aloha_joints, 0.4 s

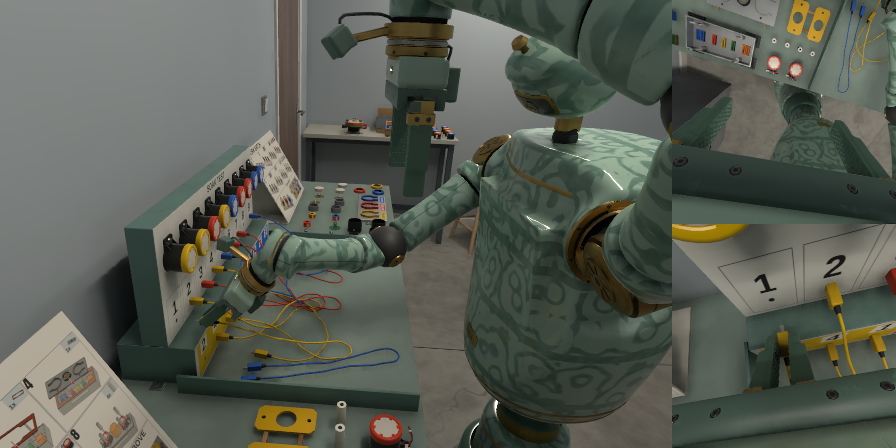R joints 55 -6 -43 68 24 -93 75, 659 -13 123, 70 -7 -71, -8 -100 2, 12. L joints 159 43 -112 102 -91 133 -173, 348 220 491, 0 0 -100, 0 -100 0, 110. Torso joints 360. Base. Camera 432 711 620, -1 -93 -38, -100 0 4
[2.771, 0.753, -1.950, 1.772, -1.587, 2.315, -3.011, 1.00, 0.959, -0.108, -0.753, 1.190, 0.411, -1.629, 1.306, 0.11, 0.360, 0.000, 0.000, 0.000]

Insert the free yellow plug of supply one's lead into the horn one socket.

[2.770, 0.753, -1.950, 1.771, -1.587, 2.315, -3.012, 1.00, 1.039, -0.139, -0.763, 1.018, 0.400, -1.500, 1.264, 0.00, 0.360, 0.000, 0.000, 0.000]
